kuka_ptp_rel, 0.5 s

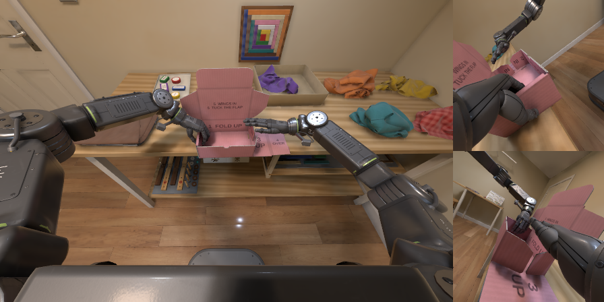R joints 47 45 -50 81 131 -60 -66, 534 -126 851, -7 61 -79, 27 77 57, 25, tips 46 87 63, 22 120 82, 3 129 86, -15 122 82, -34 101 75. L joints 88 38 -104 78 136 -57 -67, 533 105 834, -13 -11 -98, -1 99 -11, 13, tips 13 -25 104, 18 -50 105, 3 -51 104, -10 -53 102, -23 -51 92. Torso joints 630. Base. Head 0 52. Camera 132 0 1293, 61 0 -79, 0 -100 0

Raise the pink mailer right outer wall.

R: PTP_REL {A1 -10.87, A2 22.29, A3 2.05, A4 22.28, A5 0.03, A6 15.69, A7 8.44}
R: GRIP(24.6)
R: SET_little({little_x 0.0, little_y 2.0, little_z -2.1})
L: PTP_REL {A1 9.16, A2 -2.05, A3 -3.01, A4 8.56, A5 -3.47, A6 11.83, A7 14.12}
L: GRIP(73.0)
L: SET_thumb({thumb_x -0.2, thumb_y 29.6, thumb_z 0.7})
L: SET_index({index_x 0.0, index_y -31.5, index_z 0.4})
L: SET_middle({middle_x 0.0, middle_y -31.5, middle_z 0.8})
L: SET_ring({ring_x 0.0, ring_y -27.4, ring_z 0.1})
L: SET_little({little_x 0.7, little_y -29.1, little_z -2.9})
SET_torso({t1 -2.7})
